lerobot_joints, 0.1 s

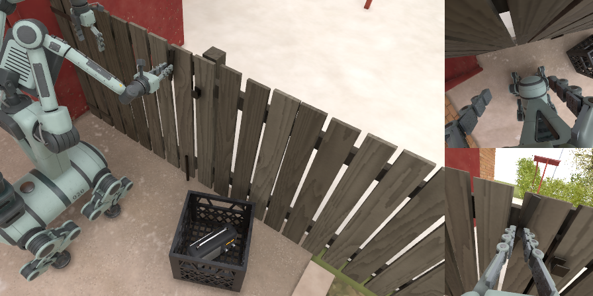R joints 164 -22 136 138 127 72 52, 544 -305 841, 97 15 -17, 16 -99 0, 16. L joints 133 26 -98 89 -51 102 -116, 474 63 829, 0 0 -100, 0 -100 0, 116. Torso joints 12. Camera -234 -1084 1663, 54 33 -77, 57 -82 5
{"right_j1.pos": 164.0, "right_j2.pos": -22.2, "right_j3.pos": 135.7, "right_j4.pos": 138.2, "right_j5.pos": 127.3, "right_j6.pos": 72.4, "right_j7.pos": 52.1, "right_grip.pos": 14, "left_j1.pos": 133.3, "left_j2.pos": 26.2, "left_j3.pos": -97.9, "left_j4.pos": 88.5, "left_j5.pos": -51.3, "left_j6.pos": 102.4, "left_j7.pos": -116.1, "left_grip.pos": 100, "t1.pos": 11.5}

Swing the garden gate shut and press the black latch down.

{"right_j1.pos": 164.0, "right_j2.pos": -20.2, "right_j3.pos": 134.7, "right_j4.pos": 138.2, "right_j5.pos": 125.2, "right_j6.pos": 73.7, "right_j7.pos": 50.9, "right_grip.pos": 0, "left_j1.pos": 133.4, "left_j2.pos": 26.2, "left_j3.pos": -97.9, "left_j4.pos": 88.7, "left_j5.pos": -51.3, "left_j6.pos": 102.4, "left_j7.pos": -115.9, "left_grip.pos": 100, "t1.pos": 12.1}
